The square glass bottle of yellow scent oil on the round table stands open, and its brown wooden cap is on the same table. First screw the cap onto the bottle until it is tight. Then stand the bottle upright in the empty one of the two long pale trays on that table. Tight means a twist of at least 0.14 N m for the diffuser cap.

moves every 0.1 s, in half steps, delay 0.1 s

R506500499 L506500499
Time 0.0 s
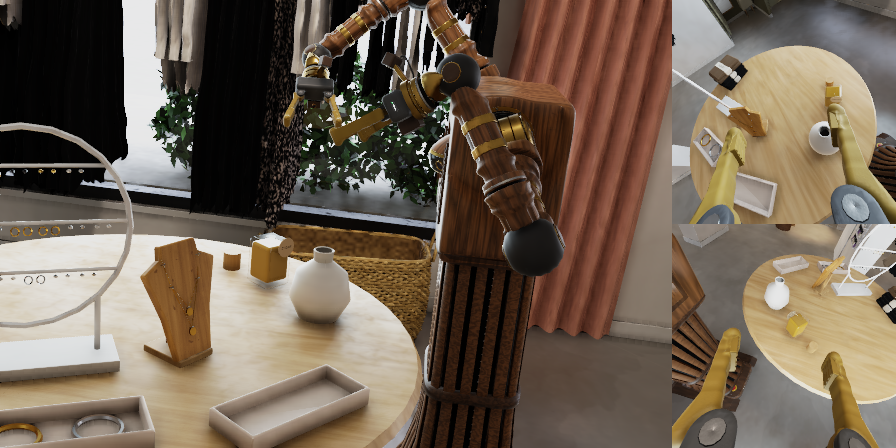C518 R495598716502557418400503499100e558520772 L510580604424559528542511590100e591607558

L498506509500500497500
L486518522499500492495e490448487
L468540546495500484500e479420482
L450560570491500476496
L437578590488500469500
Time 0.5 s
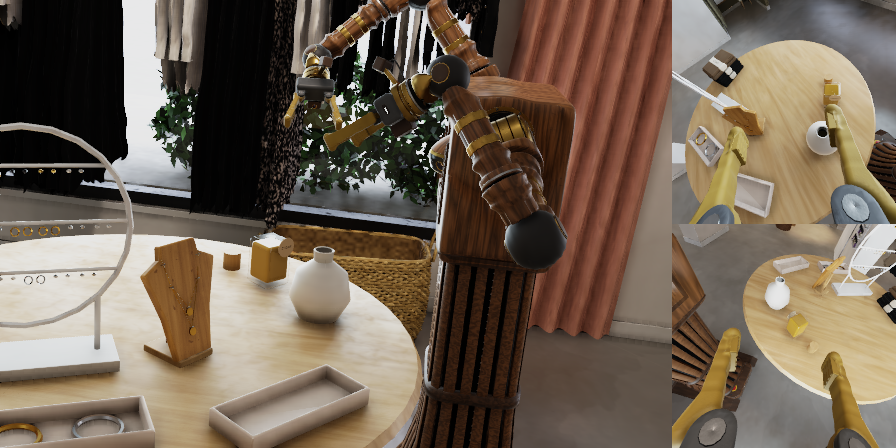C518 R495598716502557418400503499100e558521772 L507584608428563527542510590092e591603557

L429590602488500466497
L426594605488500463500
L427596608488500463496
L427596608488500463500
L426598609488500463497
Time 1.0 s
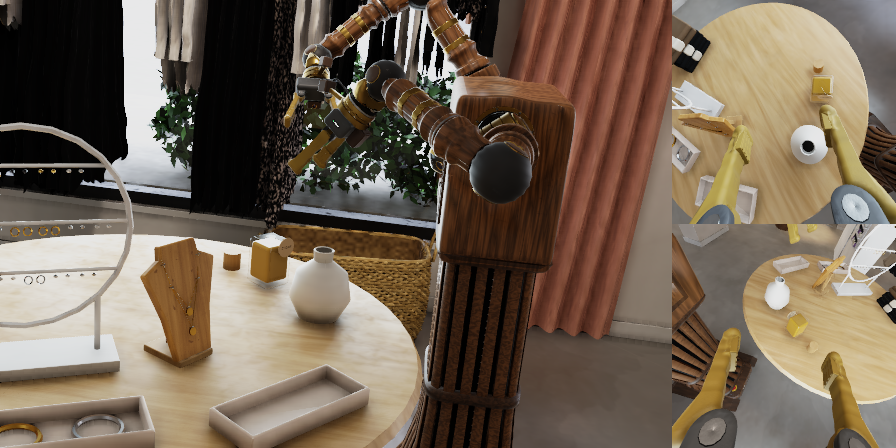C518 R495599716502557418400503499100e558520772 L492601628445581520544508589084e573578557

L424598608488500463500
L424598608488500463496
L424598611488500463500
L424598611488500463497e332488667
L424596611488500463500e344520675
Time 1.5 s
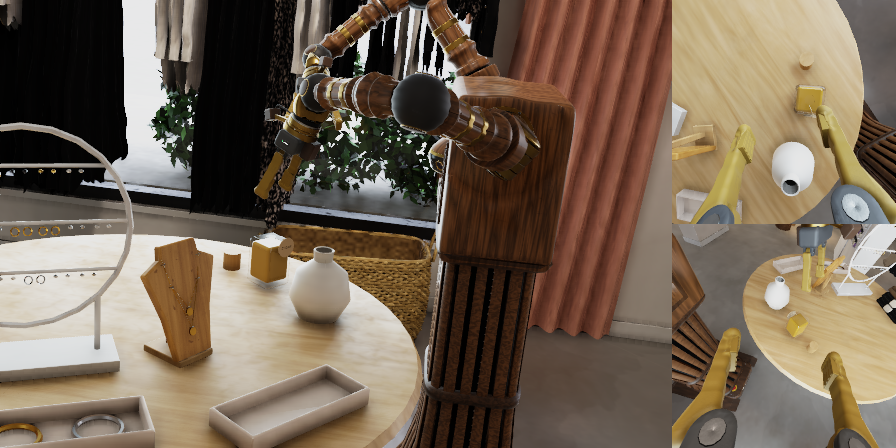C518 R495599716502557418400503499100e558520772 L477621648469594511545505589074e543557577

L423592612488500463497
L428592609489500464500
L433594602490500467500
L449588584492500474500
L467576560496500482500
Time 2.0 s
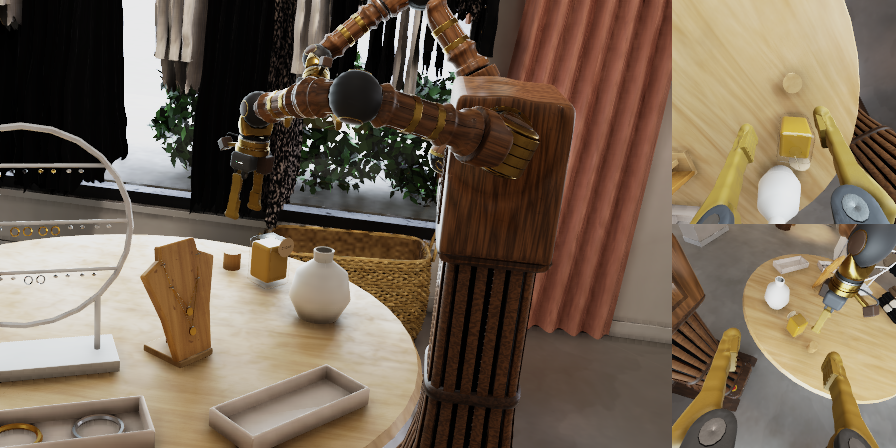C518 R495599716502557418400503499100e558520772 L462640669494600501546502589071e518562609

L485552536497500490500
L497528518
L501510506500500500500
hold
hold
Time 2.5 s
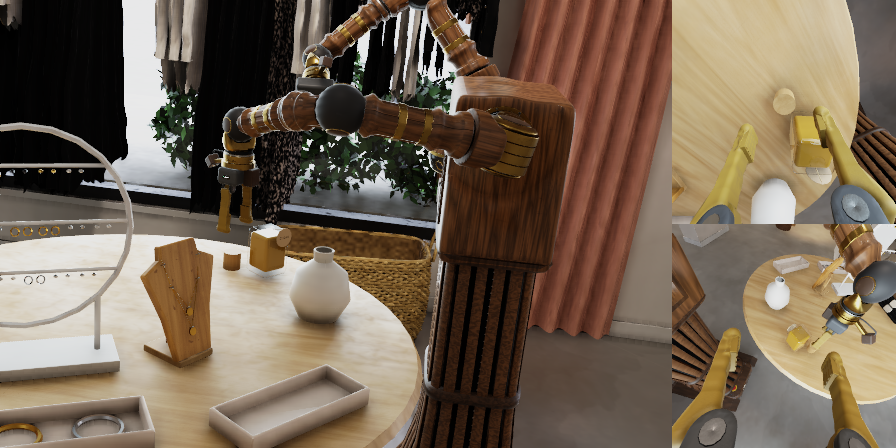C518 R495599716503557418400503499100e558520772 L458648675500600500546500589071e513570623

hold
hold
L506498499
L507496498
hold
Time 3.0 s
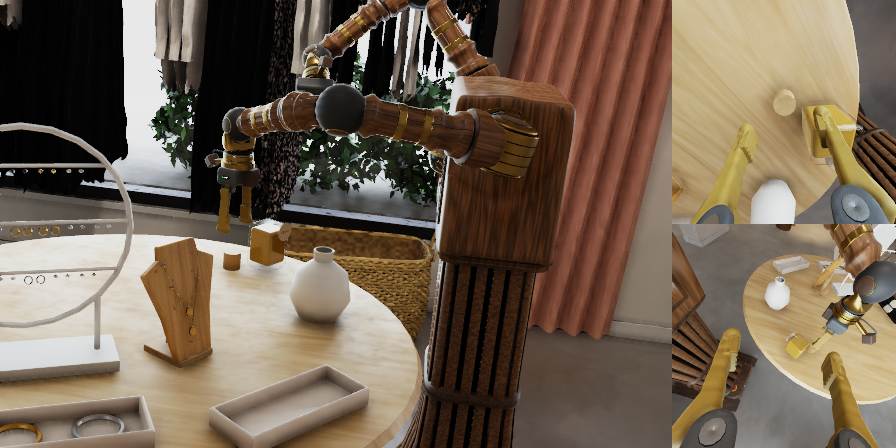C518 R495599716503557418400503499100e558520772 L458648675500600500545500589071e513570623

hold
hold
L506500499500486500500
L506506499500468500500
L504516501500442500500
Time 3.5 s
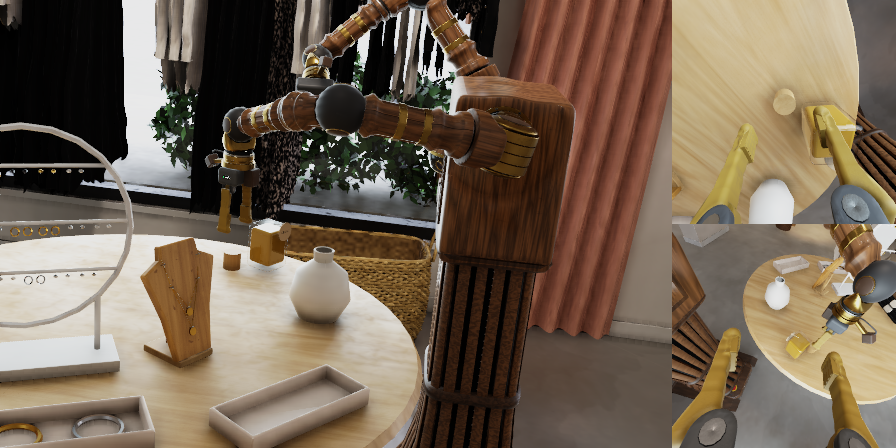C518 R495599716503557418400503499100e558520772 L458648675500600500542500591071e513570623

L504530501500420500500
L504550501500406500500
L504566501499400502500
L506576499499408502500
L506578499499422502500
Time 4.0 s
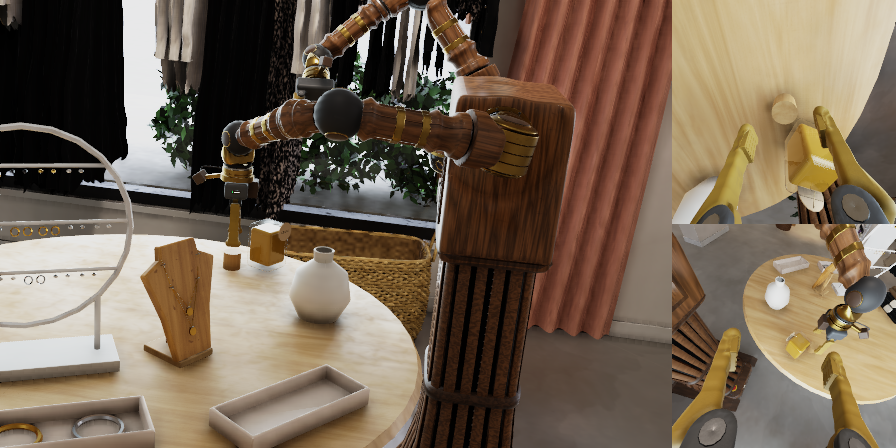C518 R495599716502557418400503499100e558520772 L458657676501600500488500599071e512572625

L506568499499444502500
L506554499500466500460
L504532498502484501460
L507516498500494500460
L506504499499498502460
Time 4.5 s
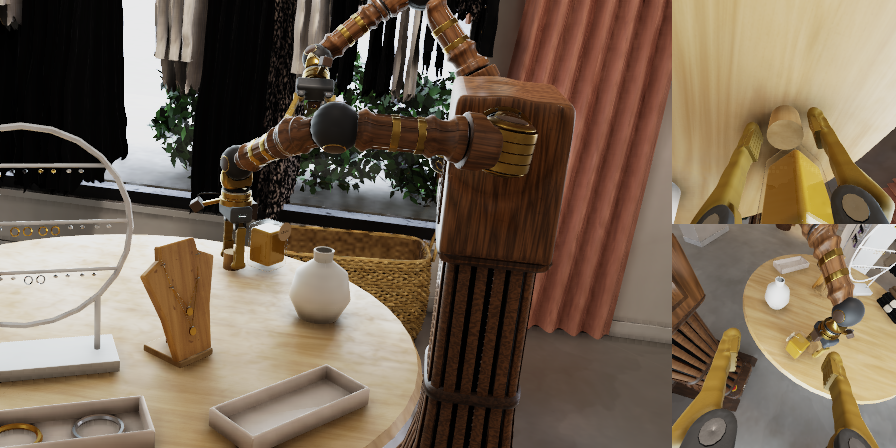C518 R495599716502557418400503499100e558520772 L458669676501600500458500591048e511579628

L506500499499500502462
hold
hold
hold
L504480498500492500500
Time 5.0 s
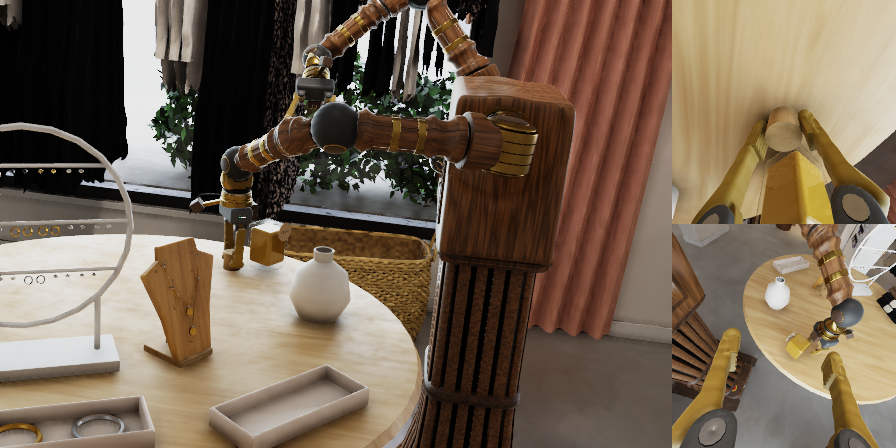C518 R495599716503557418400503499100e558520772 L458669676500600499457501590036e511579628

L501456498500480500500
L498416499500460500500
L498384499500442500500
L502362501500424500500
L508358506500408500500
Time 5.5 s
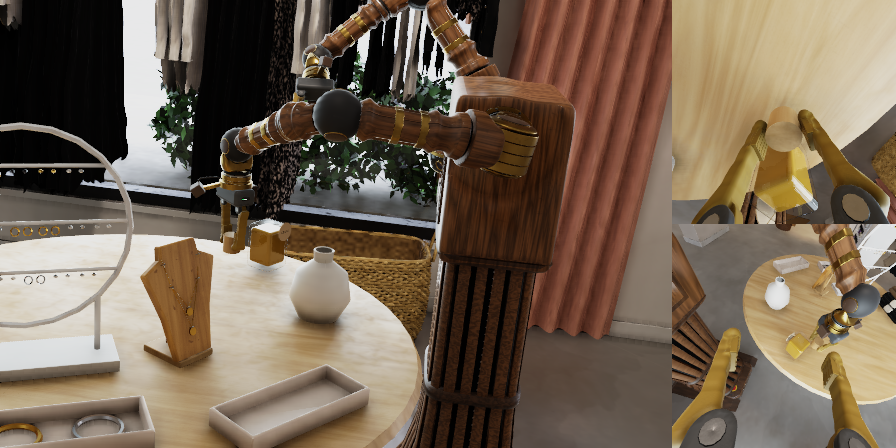C518 R495599716503557418400503499100e558520772 L457657676500600500438500578036e512573627

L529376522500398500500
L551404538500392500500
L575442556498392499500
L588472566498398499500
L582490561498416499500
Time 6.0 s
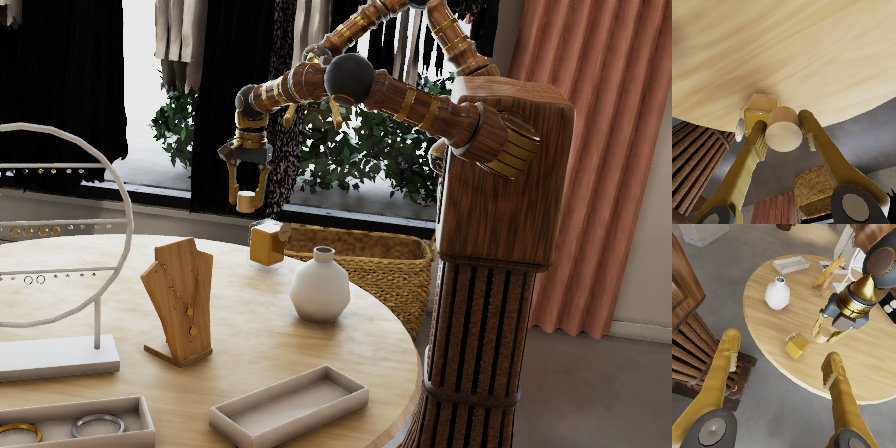C518 R495599716503557418400503499100e558520772 L465637682500600500402500520036e516557627

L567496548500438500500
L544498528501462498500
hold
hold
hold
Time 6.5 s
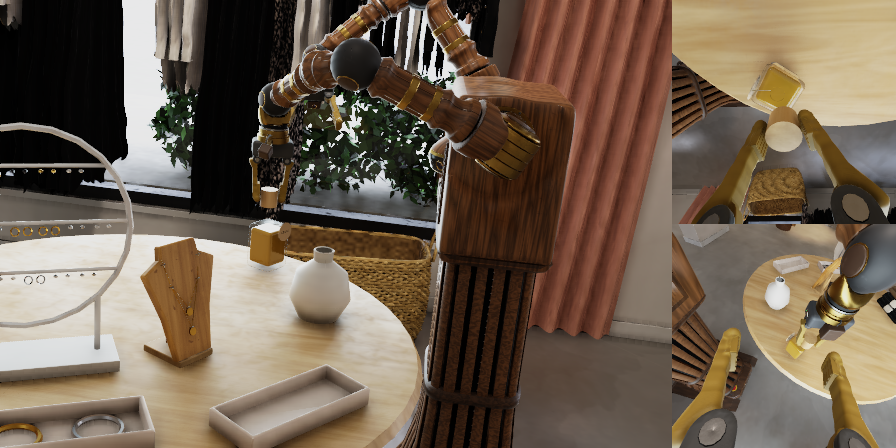C518 R495599716503557418400503499100e558520772 L475636689500600500401500486036e518550631

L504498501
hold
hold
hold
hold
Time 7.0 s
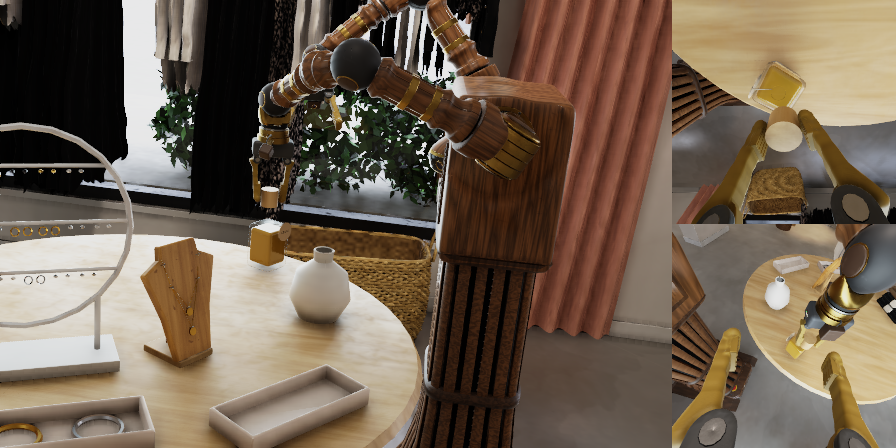C518 R495599716503557418400503499100e558520772 L475636690500600500401500486036e518550631

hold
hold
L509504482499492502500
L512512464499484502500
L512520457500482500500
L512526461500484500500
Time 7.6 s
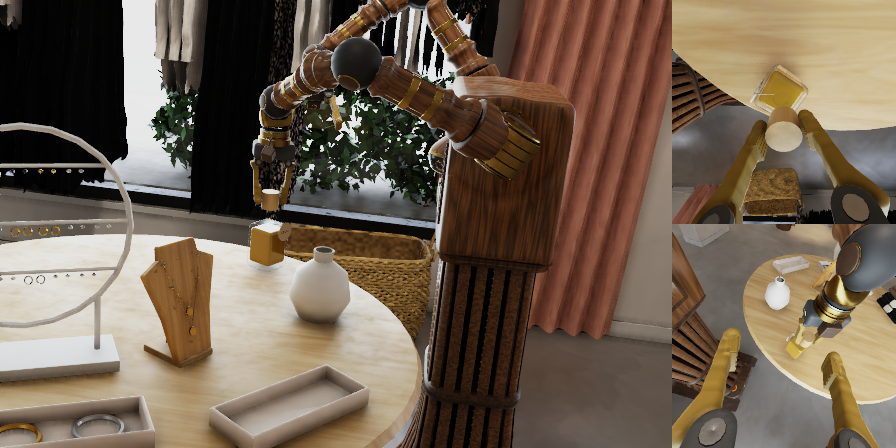C518 R495599716503557418400503499100e558520772 L476637687500600500402500481036e518550630

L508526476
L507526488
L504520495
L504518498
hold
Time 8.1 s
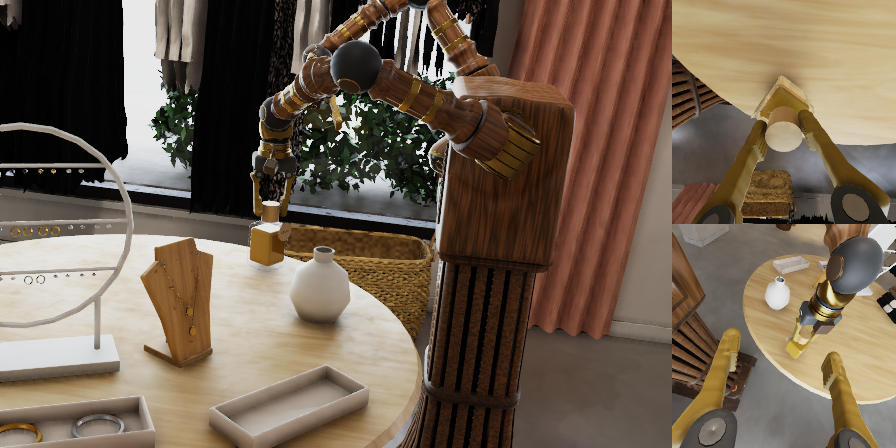C518 R495599716503557418400503499100e558520772 L476642683500600500403500476036e518551627

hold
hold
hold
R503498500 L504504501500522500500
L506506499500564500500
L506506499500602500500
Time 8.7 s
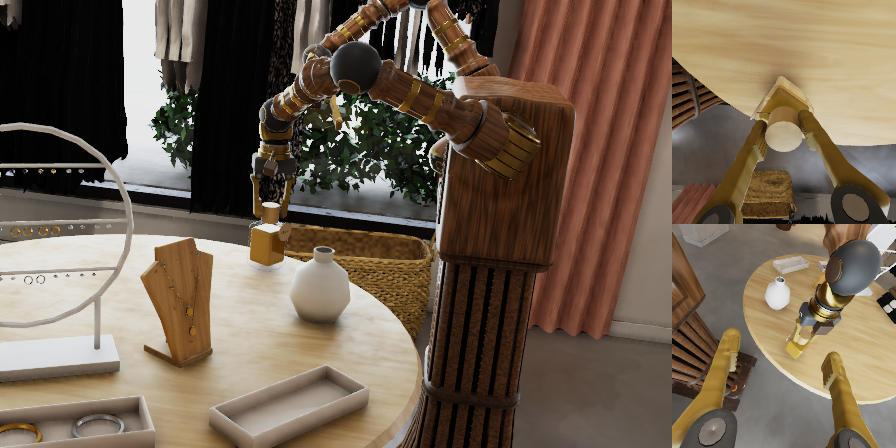C518 R495598716502557418400503499100e558520772 L476643683500600500403500478036e518551627

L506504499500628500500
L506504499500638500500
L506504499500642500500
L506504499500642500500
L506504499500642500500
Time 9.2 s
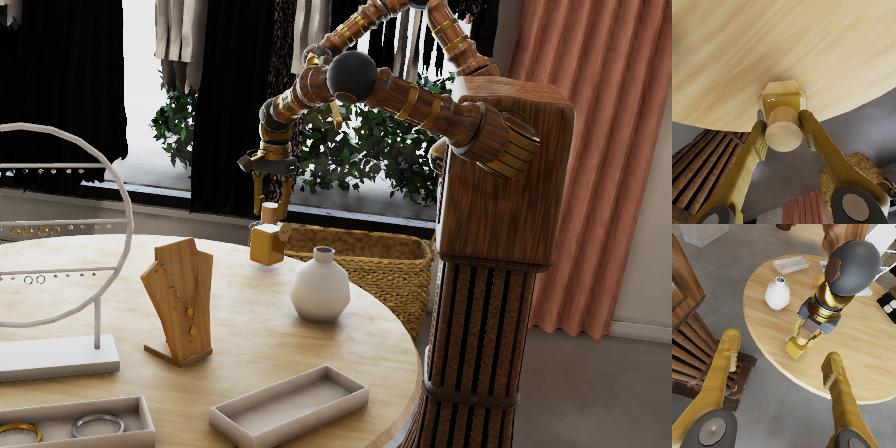C518 R495598716502557418400503499100e558520772 L476643683500600500416500554036e517556624

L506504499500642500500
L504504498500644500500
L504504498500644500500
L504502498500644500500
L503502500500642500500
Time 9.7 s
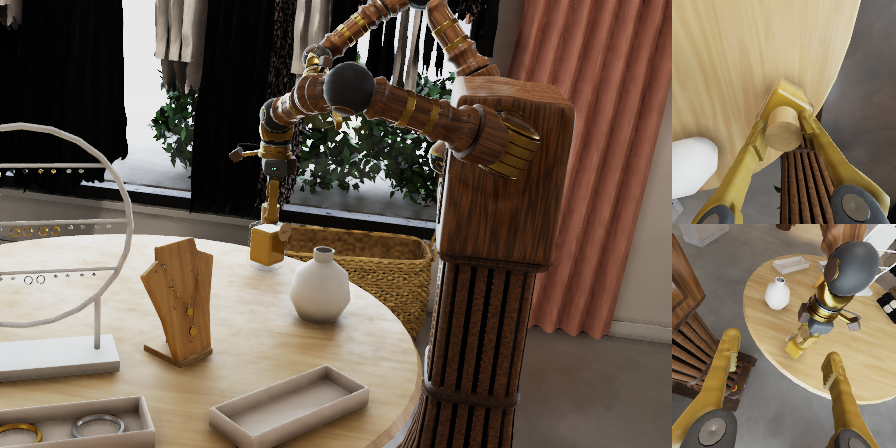C518 R495598716502557418400503499100e558520772 L477643683500600499496501600036e516560621

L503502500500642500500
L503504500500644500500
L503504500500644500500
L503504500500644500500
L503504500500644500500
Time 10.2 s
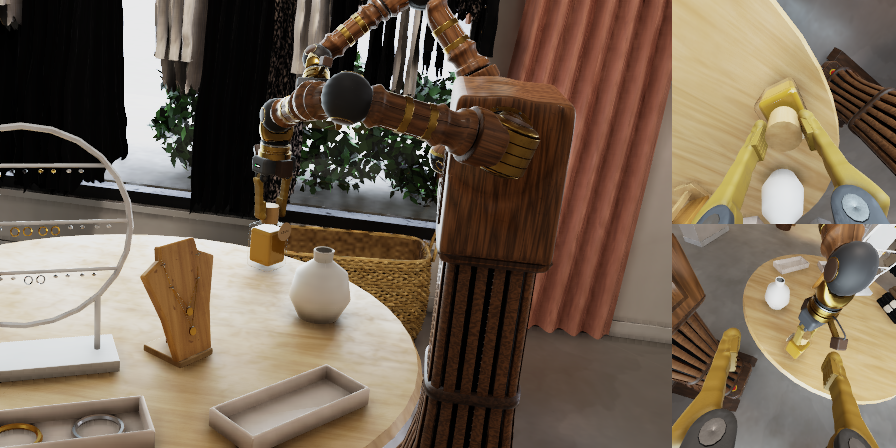C518 R495598716502557418400503499100e558520772 L476643682500600499580501560036e515564619

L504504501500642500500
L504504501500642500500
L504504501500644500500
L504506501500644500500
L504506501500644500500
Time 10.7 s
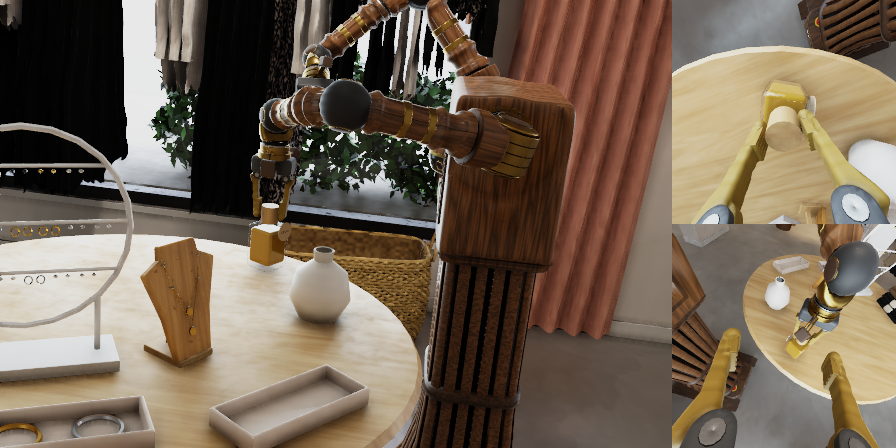C518 R495598716503557418400503499100e558520772 L476643682500600500595500468036e514567618

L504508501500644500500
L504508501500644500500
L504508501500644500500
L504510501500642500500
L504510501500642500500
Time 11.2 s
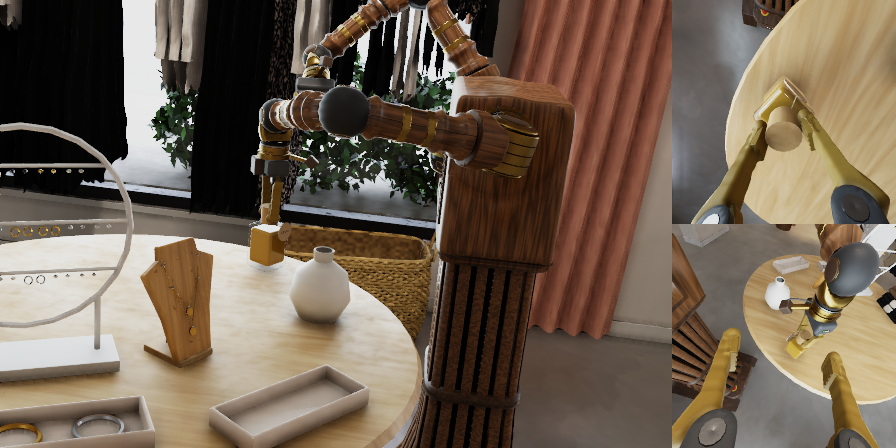C518 R495598716502557418400503499100e558520772 L476643683500600500517500402036e514570617

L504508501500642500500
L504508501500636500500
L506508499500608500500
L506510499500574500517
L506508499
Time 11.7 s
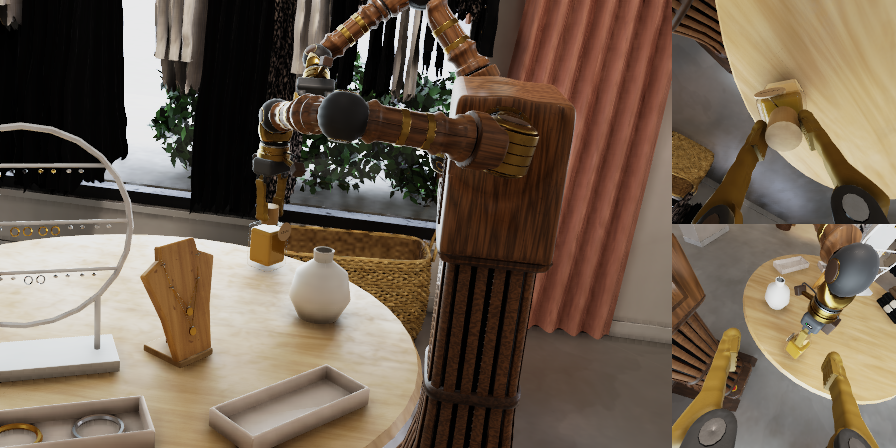C518 R495598716502557418400503499100e558520772 L476644683500600500440500420036e514572617

hold
hold
L504492501500494500500
L503492500500456500500
L503492500500414500500
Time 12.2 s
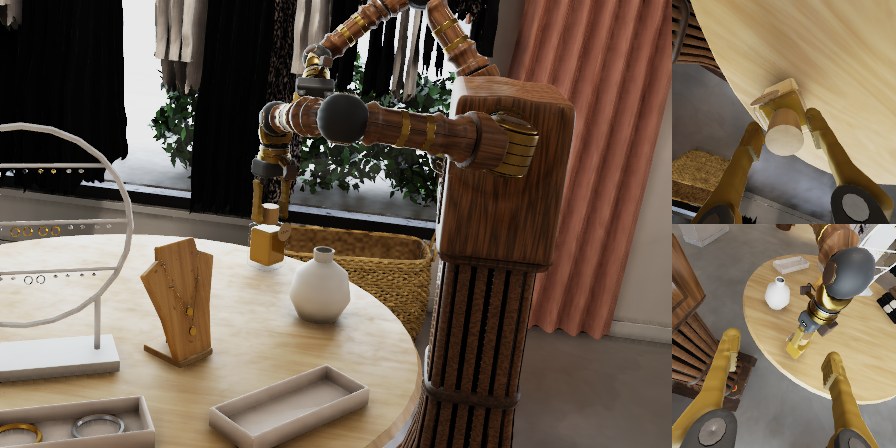C518 R495598716503557418400503499100e558520772 L476645683500600500428500431053e514573617

L504494498500382500500
L504494498500368500500
L504496498500362500500
L503498500500360500500
L503498500500360500500
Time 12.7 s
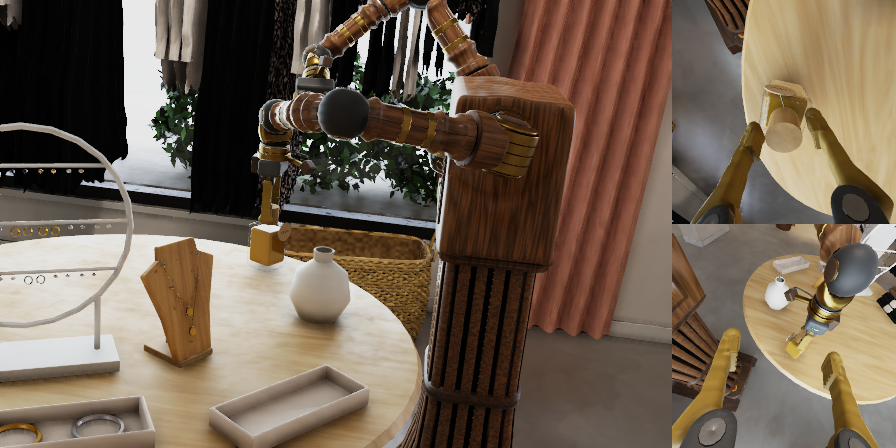C518 R495598716503557418400503499100e558520772 L476644683500600500492500400053e514570617

L504498498500360500500
L504498498500360500500
L506498499500360500500
L506498499500360500500
L506498499500360500500
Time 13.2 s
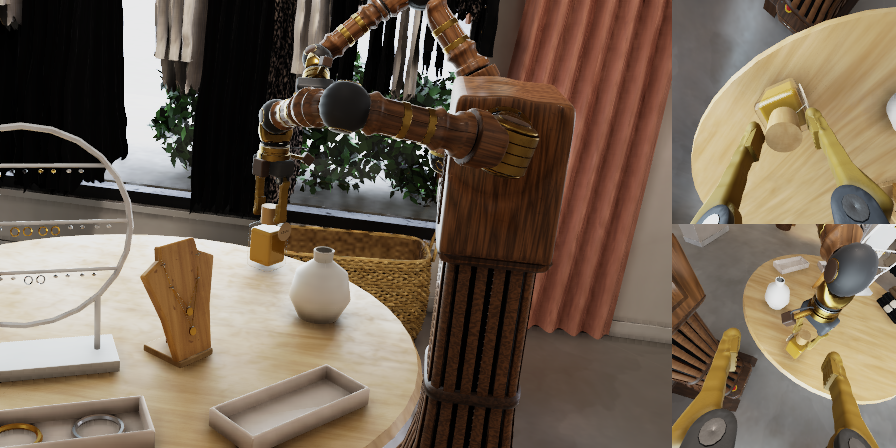C518 R495598716503557418400503499100e558520772 L476644682500600500577500436053e514567618

L506498499500360500500
L506498499500360500500
L504498501500360500500
L504498501500360500500
L503498500500358500500
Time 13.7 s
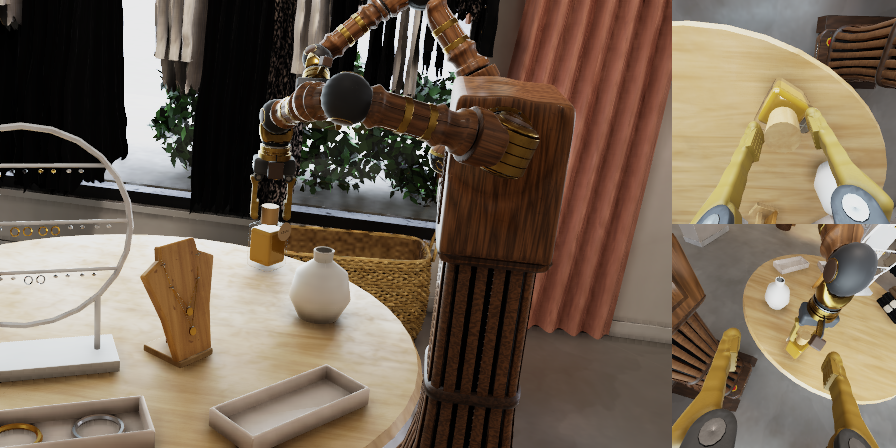C518 R495598716503557418400503499100e558520772 L477644682500600500597500526053e515564619

L506498499500358500500
L506498499500360500500
L504498501500360500500
L503498500500360500500
L503498500500360500500
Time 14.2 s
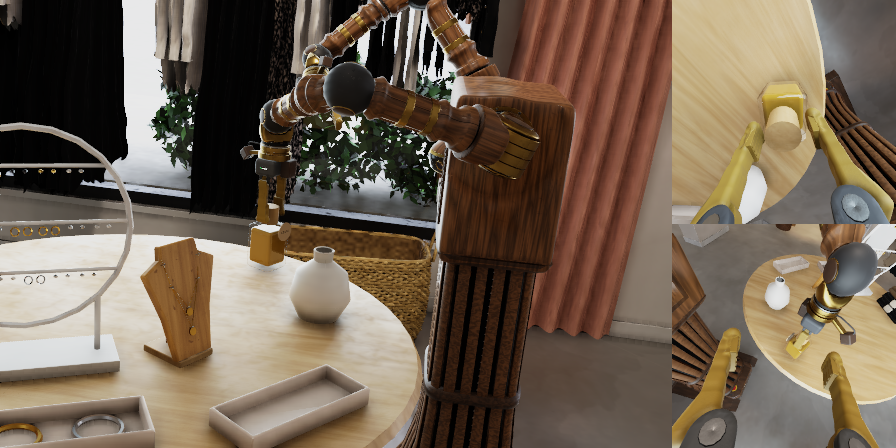C518 R495598716503557418400503499100e558520772 L477644683500600500534500594053e516560621

L503496500500366500500
L504494501500392500500
L504490501499426502460
L504492498499458502460
L504494498500480500460
